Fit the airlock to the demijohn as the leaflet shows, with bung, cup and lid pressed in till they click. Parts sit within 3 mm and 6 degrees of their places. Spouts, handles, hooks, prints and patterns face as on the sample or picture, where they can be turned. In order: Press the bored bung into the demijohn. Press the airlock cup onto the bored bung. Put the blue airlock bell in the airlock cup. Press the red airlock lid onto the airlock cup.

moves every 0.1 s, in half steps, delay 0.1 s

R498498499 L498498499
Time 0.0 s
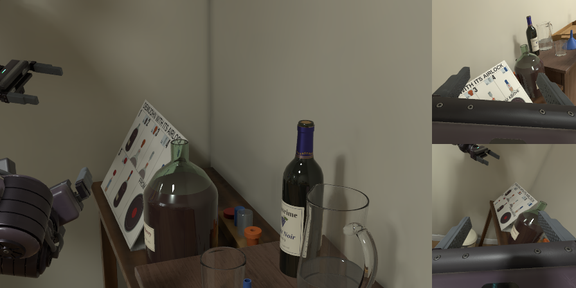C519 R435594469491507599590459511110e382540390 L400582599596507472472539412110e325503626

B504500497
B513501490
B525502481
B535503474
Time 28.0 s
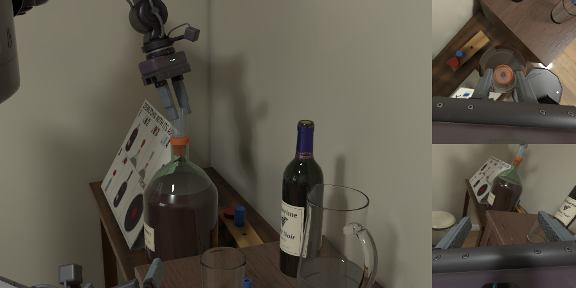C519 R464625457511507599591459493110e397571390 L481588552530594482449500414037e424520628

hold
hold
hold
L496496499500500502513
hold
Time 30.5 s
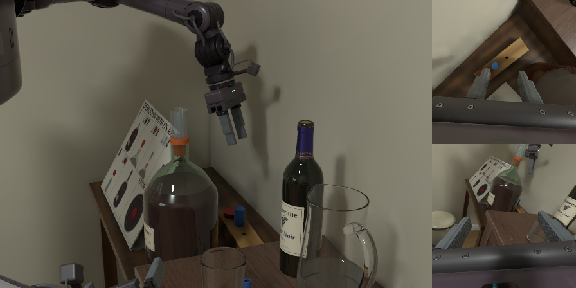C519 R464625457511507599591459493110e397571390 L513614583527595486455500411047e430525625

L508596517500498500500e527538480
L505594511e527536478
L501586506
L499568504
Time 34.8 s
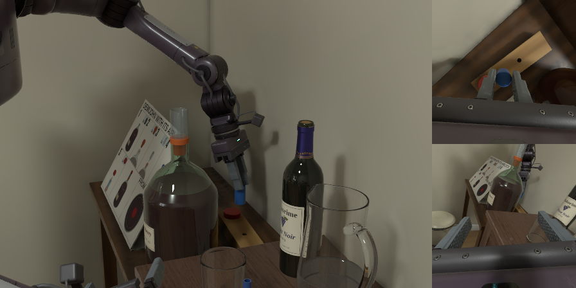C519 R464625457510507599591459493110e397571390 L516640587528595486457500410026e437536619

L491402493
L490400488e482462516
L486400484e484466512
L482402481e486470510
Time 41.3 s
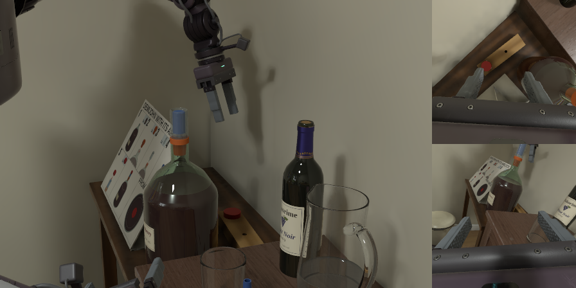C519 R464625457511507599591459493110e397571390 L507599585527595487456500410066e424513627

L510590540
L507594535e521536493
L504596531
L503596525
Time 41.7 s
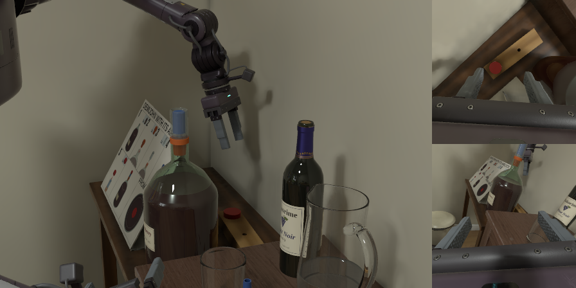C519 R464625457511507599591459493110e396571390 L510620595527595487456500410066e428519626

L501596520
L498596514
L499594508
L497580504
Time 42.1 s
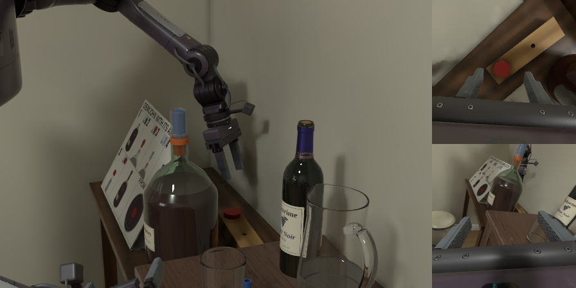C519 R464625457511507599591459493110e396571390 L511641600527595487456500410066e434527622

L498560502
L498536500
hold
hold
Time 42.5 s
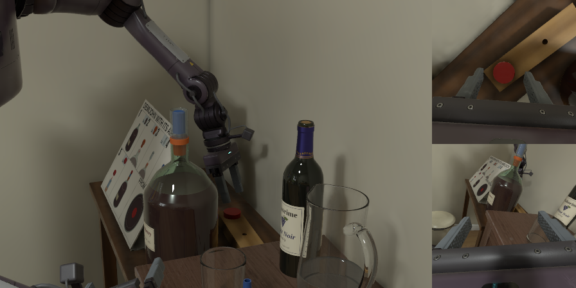C519 R464625457511507599591459493110e396571390 L511656601527595487456500410066e439535618

hold
L498498500
L498510500
L498528500498498500500
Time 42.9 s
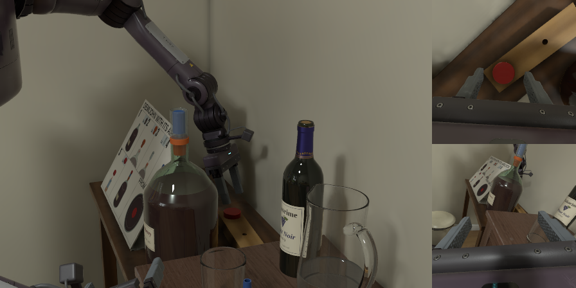C519 R464625457510507599591459493110e396571390 L511656601528595487456501410066e439535618

L496538499
L496538499
L498532500
L498524498
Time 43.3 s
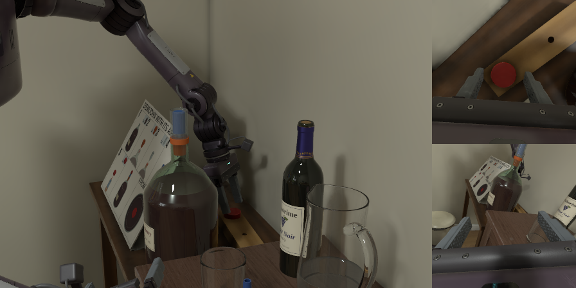C519 R464625457511507599591459493110e396571390 L511663601528595486457500410066e441540615

L498512500
L498504500
hold
hold
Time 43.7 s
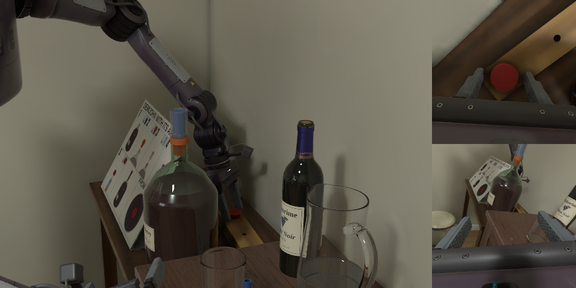C519 R464625457511507599591459493110e396571390 L511667601528595486457500410066e442543613

L498498500500500500460
L498498500500500500460
L498498500500500500460
hold
L498498500500500500460
L498498500500500500460
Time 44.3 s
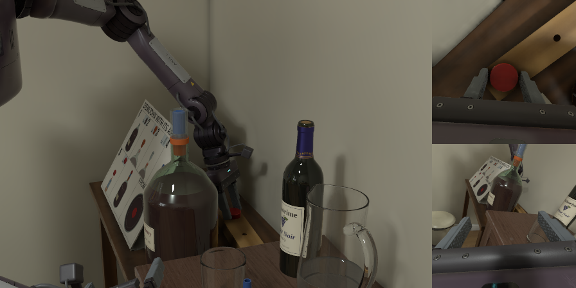C519 R464625457510507599591459493110e396571390 L511667601528595486457500410045e442543613

L498498500500500498490
L498498500500500498490
L498492500500500500490
L498480500
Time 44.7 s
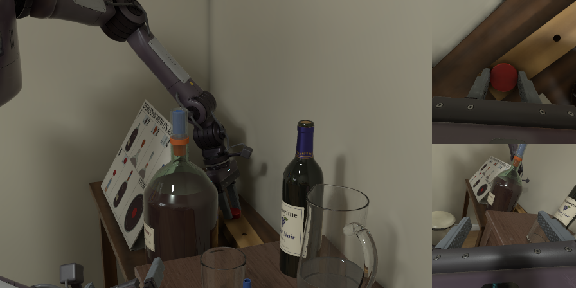C519 R464625457511507599591459493110e396571390 L511667601528595486457500410045e442543613

L498468500
L498460500
L498462502
L498470500
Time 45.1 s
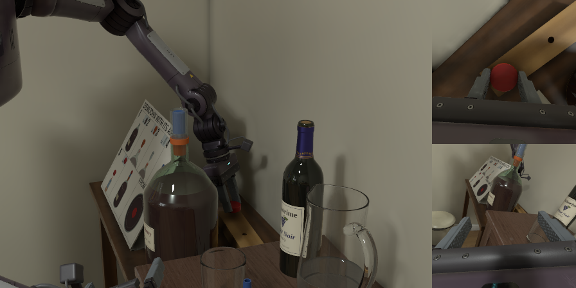C519 R464625457510507599591459493110e396571390 L511661601528595486457500410045e440539616

L498480500
hold
hold
hold
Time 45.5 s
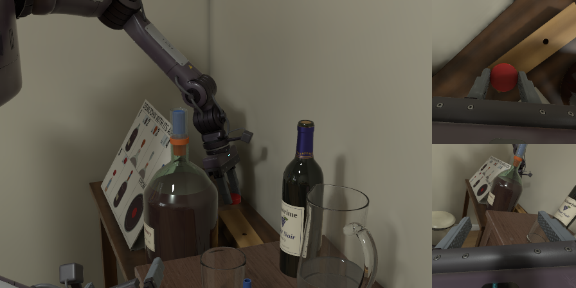C519 R464625457510507599591459493110e396571390 L511657601528595486456500410045e439536618

L498474500e502482502
L498446498
L497420495
L493404493
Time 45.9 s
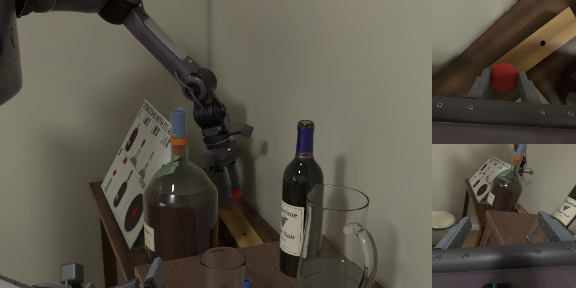C519 R464625457510507599591459493110e397571390 L511651601528595486457500410045e437532619

L492394489
L490392486
L486394482
L483396475
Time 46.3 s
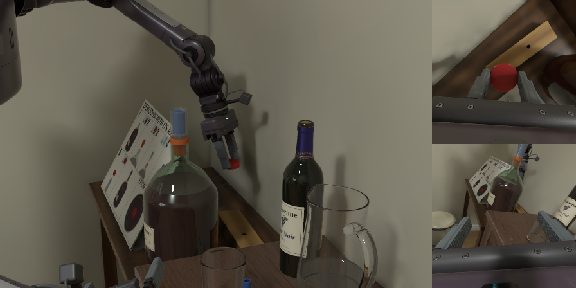C519 R464625457510507599591459493110e397571390 L509629599529595486457500410045e428523626

L480396471
L476398468
L473402462e483478504
L468406457
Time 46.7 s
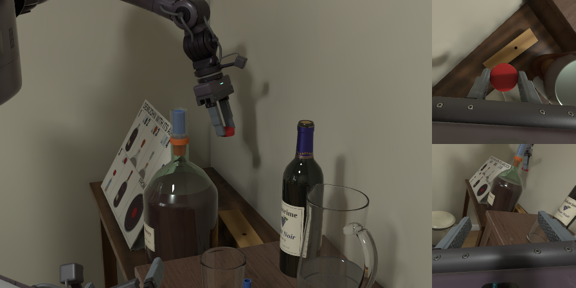C519 R464625457510507599591459493110e397571390 L505607593529595486457500410045e419519629

L463410450
L457416445
L450424440
L445434436
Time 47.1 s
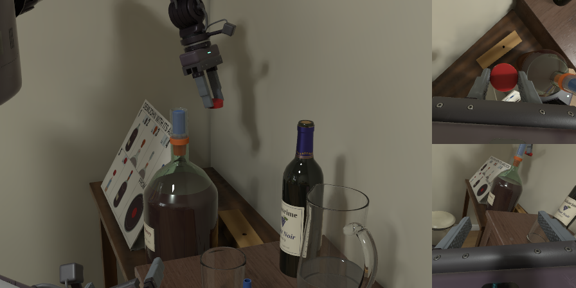C519 R464625457510507599591459493110e397571390 L498587582529595486457500410045e415516631

L441450431
L439468431500502502500
L450490442
L465506459
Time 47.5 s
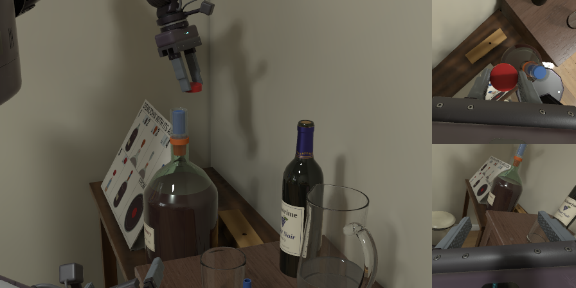C519 R464625457510507599591459493110e397571390 L485576568528595487456500410045e416513630

L481508479
L493502495500500500500
hold
hold
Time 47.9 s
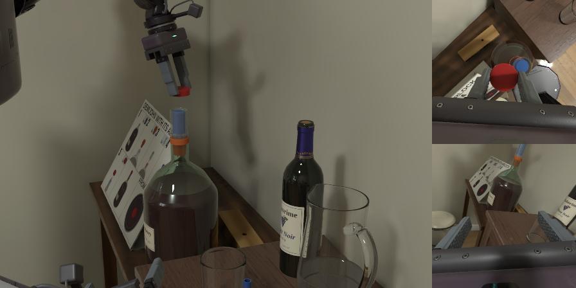C519 R464625457510507599591459493110e397571390 L481577562528595487456500410045e417513630

L497500490
L497502475e521484491
L498504469e528480486
L498506469
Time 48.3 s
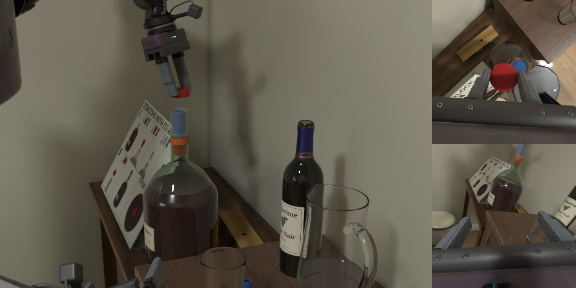C519 R464625457511507599591459493110e397571390 L481577560528595486456500410045e419511629

L496508471
L497510477
L498512486
L497512492
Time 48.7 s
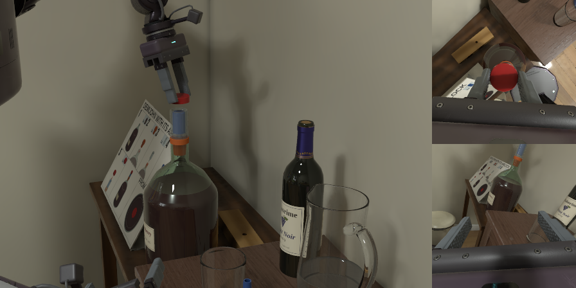C519 R464625457511507599591459493110e397571390 L481579554528595487456500410045e425509626

L497512495
L496514499
L498514502
L500512502
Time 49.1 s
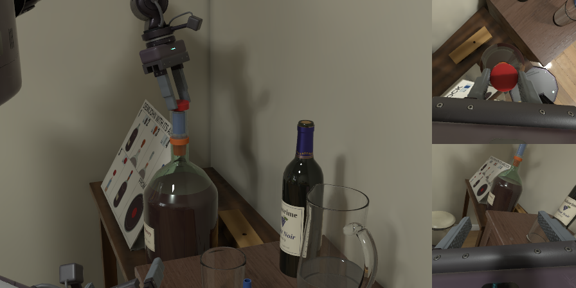C519 R464625457511507599591459493110e397571390 L481582552528595487456500410045e426509625

L498512500
L498514500
L498512500
L498518502
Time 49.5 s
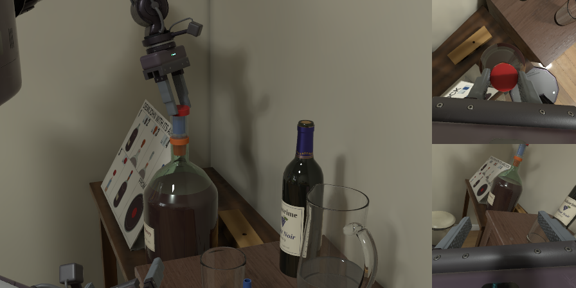C519 R464625457511507599591459493110e397571390 L481585552528595486456500410045e427510626

L498522502
L498524502
hold
hold
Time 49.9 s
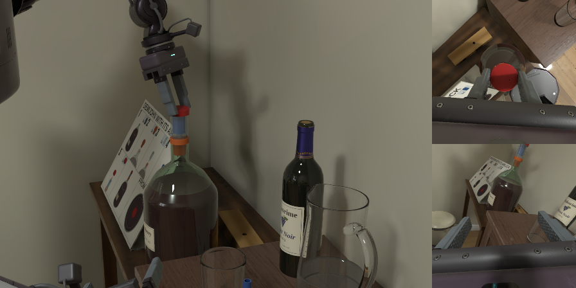C519 R464625457510507599591459493110e397571390 L481585552529595486456500410045e426511626

L498510502
L498498502
L498496502
hold
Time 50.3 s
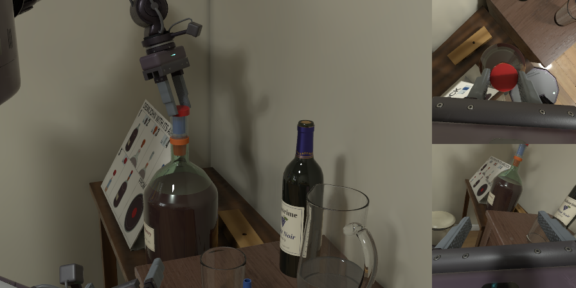C519 R464625457511507599591459493110e397571390 L481585552528595486456500410045e426511626

hold
L498496500
L498496500500500500513
hold
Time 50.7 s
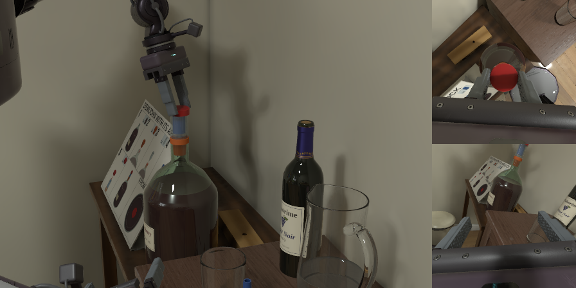C519 R464625457511507599591459493110e396571390 L481585552528595487456500410045e427511626

hold
hold
hold
hold
L498496502500500500514
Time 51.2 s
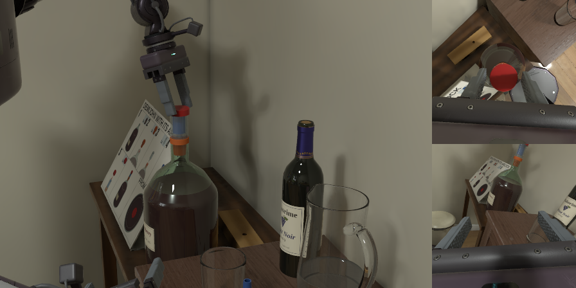C519 R464625457511507599591459493110e397571390 L481585552528595486456500410058e426510626

L498480502
L497462504500500500509
L495446518500500498500
L495442538498500498500
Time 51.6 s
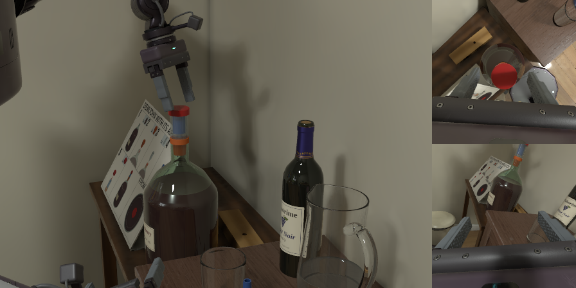C519 R464625457510507599591459493110e397571390 L481580553528595486456500410080e426509626

L496460568497500495500
L497484592497500493500
L496498598497500493500
L495500590497500493500
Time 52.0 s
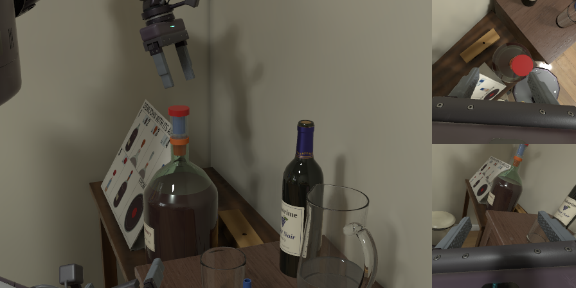C519 R464625457510507599591459493110e397571390 L481572566531594485456500410080e411515632

L496500572499500494500
L497498550499500496500
L498498526
hold
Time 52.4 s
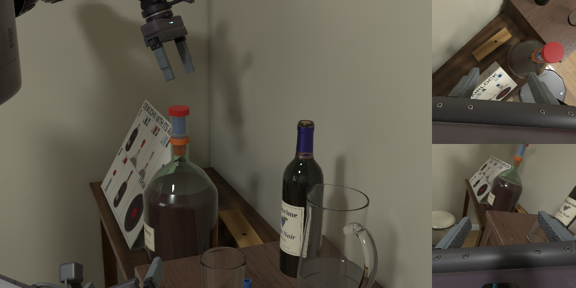C519 R464625457511507599591459493110e397571390 L480572583535592482456500410080e397523634

hold
hold
hold
hold
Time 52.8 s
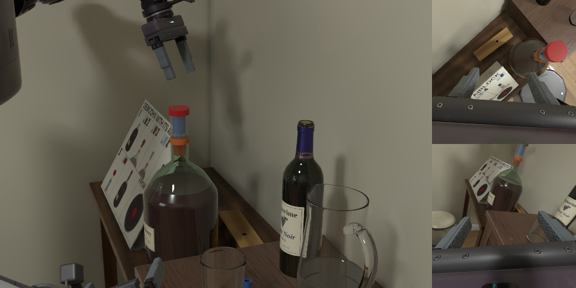C519 R464625457511507599591459493110e397571390 L480572584535592483456500410080e396524634

hold
hold
hold
hold
